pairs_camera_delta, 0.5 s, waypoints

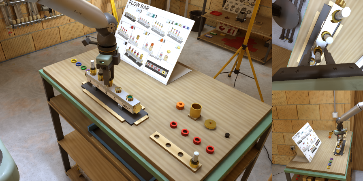R -107 -46 978, -2 81 59, 28 -56 78, 38. Base. Camera 668, 2 -80 -59

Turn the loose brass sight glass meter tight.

position x=+0 y=+0 z=+1 rotation rx=+1.0 ry=-53.3 rz=-38.6 | base forward=+0 left=+0 turn_left=+0.0
